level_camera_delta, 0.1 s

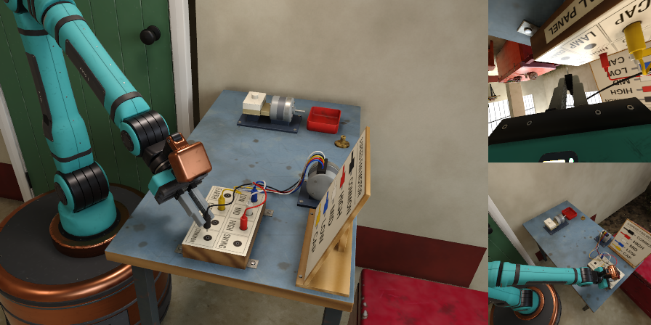R -68 560 657, 60 52 -61, 71 0 70, 13. Camera 650, 1 54 84, 100 -2 0

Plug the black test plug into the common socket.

R500508499500500500487
